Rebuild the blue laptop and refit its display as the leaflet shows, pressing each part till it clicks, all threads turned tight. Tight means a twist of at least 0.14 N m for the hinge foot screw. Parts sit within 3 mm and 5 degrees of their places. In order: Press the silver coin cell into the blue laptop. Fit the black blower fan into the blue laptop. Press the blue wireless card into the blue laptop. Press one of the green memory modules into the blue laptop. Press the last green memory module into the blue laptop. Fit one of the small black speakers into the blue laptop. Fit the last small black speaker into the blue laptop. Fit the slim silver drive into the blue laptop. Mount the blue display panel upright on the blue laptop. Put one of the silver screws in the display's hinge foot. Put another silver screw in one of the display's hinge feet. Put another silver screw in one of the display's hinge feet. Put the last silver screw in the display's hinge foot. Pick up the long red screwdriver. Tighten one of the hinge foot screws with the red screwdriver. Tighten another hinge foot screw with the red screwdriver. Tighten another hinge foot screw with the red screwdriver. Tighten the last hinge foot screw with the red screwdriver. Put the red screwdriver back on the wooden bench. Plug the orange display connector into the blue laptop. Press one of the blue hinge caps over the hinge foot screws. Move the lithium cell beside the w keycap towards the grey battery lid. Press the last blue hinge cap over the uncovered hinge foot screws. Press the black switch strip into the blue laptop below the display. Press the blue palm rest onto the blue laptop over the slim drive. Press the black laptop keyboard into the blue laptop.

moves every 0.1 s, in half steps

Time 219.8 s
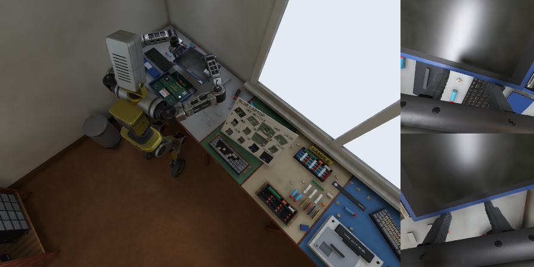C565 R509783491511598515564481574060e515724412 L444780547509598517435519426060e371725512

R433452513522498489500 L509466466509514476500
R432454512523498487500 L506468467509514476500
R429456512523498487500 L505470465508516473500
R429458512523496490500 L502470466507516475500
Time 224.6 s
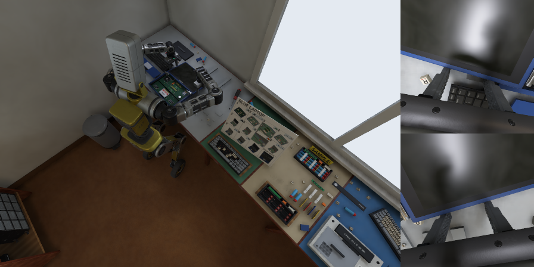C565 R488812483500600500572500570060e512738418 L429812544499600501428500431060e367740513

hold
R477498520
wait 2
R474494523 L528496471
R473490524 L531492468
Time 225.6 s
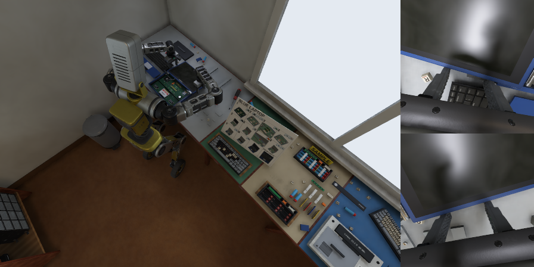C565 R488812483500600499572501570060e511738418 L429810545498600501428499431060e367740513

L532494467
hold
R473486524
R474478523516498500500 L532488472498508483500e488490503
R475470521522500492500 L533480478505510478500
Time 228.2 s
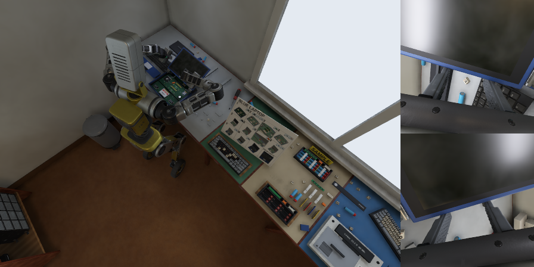C565 R488795487547580538559440554060e512728418 L432795551544580541441560447060e338736513

L529492470
hold
hold
hold
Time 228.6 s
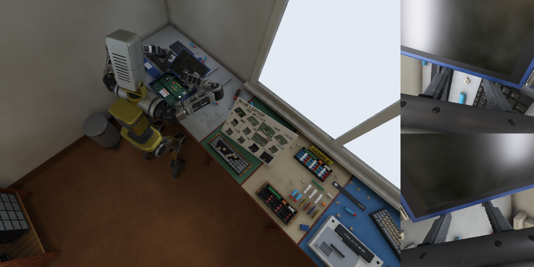C565 R489795487547580538559439554060e512728418 L432794551544580541441561447060e338736513

R478484518512492497500 L527488470502512488500
R478478518519490489500 L524482473508512481500
R477474520520490485500 L524478473510510478500
R478472521520492485500e487494520 L524476473512510479500
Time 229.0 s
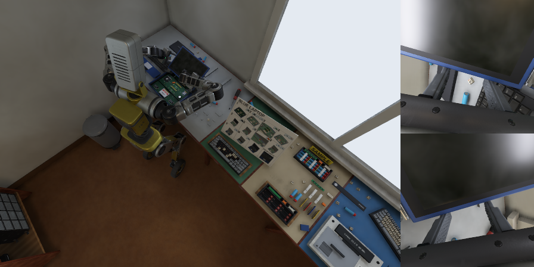C565 R488792488552573544554432549060e511728419 L431792551550573546446568451060e334738512

R479474519521492483500e487492520 L526476474513512477500e484508495
R478474518521490483500 L526476474513512477500
R478472518520490485500 L524474473513512477500
R478474518518490484500 L524478473512510479500
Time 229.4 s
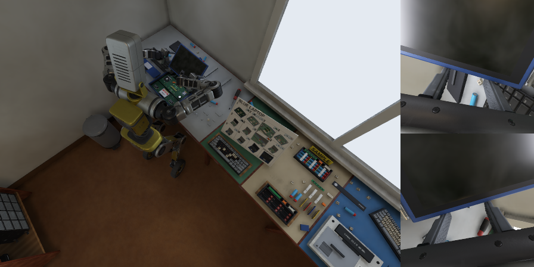C565 R488789488561560552544420541060e509728422 L431789552559560554455580460060e329740510

R479476519517490485500 L524478473512510482500
R479480519516490487500 L524480473511512483500
R479484517 L525484472
L527490470501512493500
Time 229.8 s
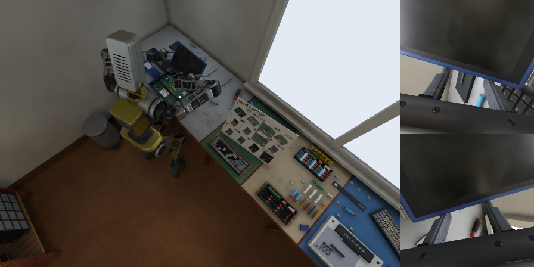C565 R488786489566550556536413534060e508728424 L431786552564550559463587467060e326744509

L527492470
hold
R479492517506492499500 L527492470499512494500
R479490514509490495500 L525488469505512491500
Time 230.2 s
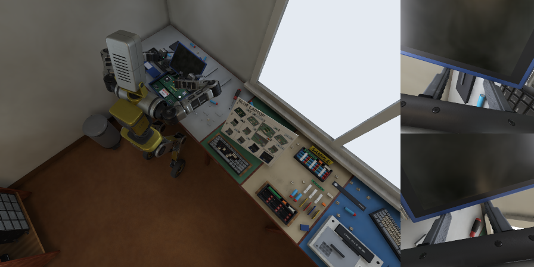C565 R488786489566549556536413533060e508729424 L431786552564549559463587467060e326744509

R477486513514490488500 L522486466510512485500
R474484510517490485500 L520484465512512482500
R473482512517490482500 L519484467513512480500
R476482511517490482500e479502527 L520484465513512480500
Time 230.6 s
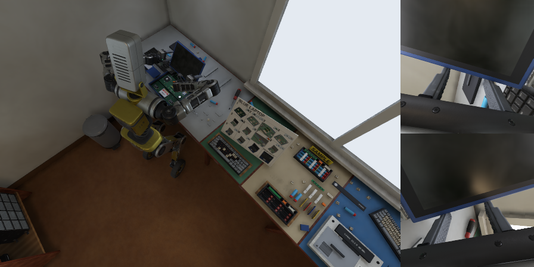C565 R487784488570539560528408526060e506730427 L431784551568539562471592474060e323749506

R476484511517490482500e479502527 L520484465513512480500
R476484511517490482500e480506525 L520484465513512480500
R476484511517490482500e480506525 L520484465515512481500
R476484511515492484500e480504525 L522482466514512483500
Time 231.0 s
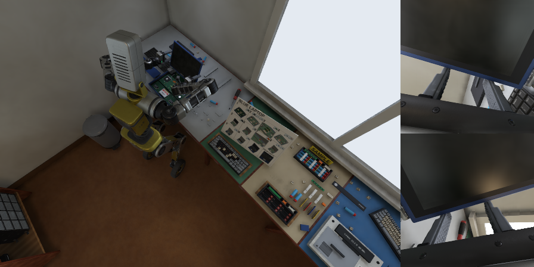C565 R486781487574521564515402515060e503732430 L429782550572521566484598486060e320755503

R476488511513492487500 L522486466511512486500
R479490514 L523490467505512491500
R480492515502490497500
L526494467500512497500
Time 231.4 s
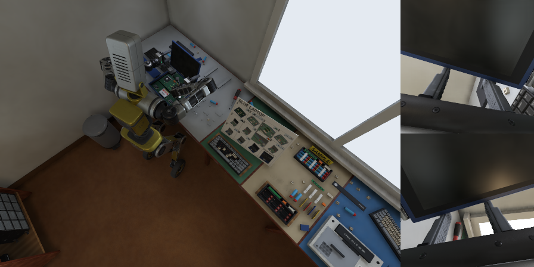C565 R486780487575513565509401509060e501733432 L429780550573513567490599491060e319758502

L525496469
hold
R480496515501490498500
R483502515504490495500 L528502471502512494500
